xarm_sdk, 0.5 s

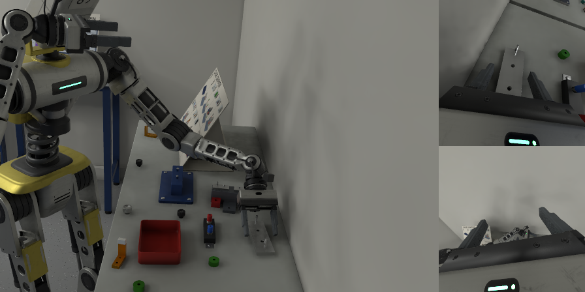R 353 -64 570, 53 84 -7, 84 -54 -5, 110. L 640 208 25, 54 -60 -59, -74 -67 0, 73. Base. Camera 1128 -868 821, -47 78 -42, 83 55 8
right.set_servo_cartesian([353.2, -63.7, 570.2, -145.3, -85.1, 23.0])
right.set_gripper_position(850)
left.set_servo_cartesian([640.5, 207.6, 25.4, -179.9, -54.1, -48.2])
left.set_gripper_position(564)
base.move(0.0, 0.0, 0.0)

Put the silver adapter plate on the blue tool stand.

right.set_servo_cartesian([353.1, -63.4, 570.3, -145.3, -85.1, 23.0])
left.set_servo_cartesian([640.6, 207.5, 17.7, -179.9, -54.1, -48.2])
left.set_gripper_position(255)
base.move(-0.3, 0.0, 0.0)
